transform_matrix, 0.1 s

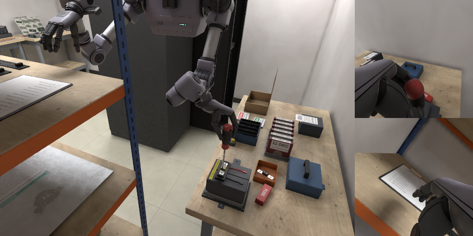R 536 -224 543, 26 -1 -97, 97 5 26, 96, tips 15 -12 123, 26 105 124, 5 106 125, -16 106 122, -40 102 103. L 486 387 292, 36 32 -87, 66 -75 0, 25, tips 15 -27 124, 22 -67 125, 5 -66 125, -12 -43 56, -28 -41 51. Base. Camera 1144 476 755, -79 -33 -52, -39 92 0
right matrix: -0.049 0.965 0.257 0.536 0.998 0.055 -0.014 -0.224 -0.028 0.256 -0.966 0.543; gripper: 0.096; thumb: 0.015 -0.012 0.123; index: 0.026 0.105 0.124; middle: 0.005 0.106 0.125; ring: -0.016 0.106 0.122; little: -0.040 0.102 0.103
left matrix: 0.657 0.660 0.365 0.486 0.578 -0.751 0.319 0.387 0.485 0.001 -0.875 0.292; gripper: 0.025; thumb: 0.015 -0.027 0.124; index: 0.022 -0.067 0.125; middle: 0.005 -0.066 0.125; ring: -0.012 -0.043 0.056; little: -0.028 -0.041 0.051
base: 0.000 0.000 0.000

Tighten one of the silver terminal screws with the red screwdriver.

left matrix: 0.657 0.660 0.364 0.484 0.577 -0.752 0.319 0.387 0.484 0.001 -0.875 0.278; gripper: 0.010; thumb: 0.019 -0.063 0.109; index: 0.020 -0.048 0.118; middle: 0.005 -0.048 0.116
